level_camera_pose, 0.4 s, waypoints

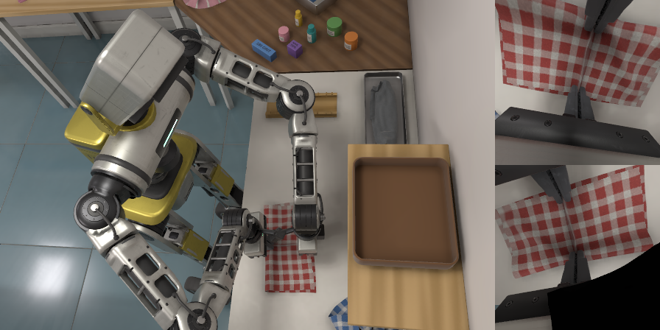R -152 1205 372, 24 97 0, -1 0 -100, 2. L -44 1207 372, -4 100 0, 1 0 100, 2. Base. Camera 1222, -15 88 46, 98 17 0
R462801343524597500499500400002 L489802343496600500501500600002 B500500500

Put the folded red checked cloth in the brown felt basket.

R457802343524597500499500400000 L483802343494600500501500600000
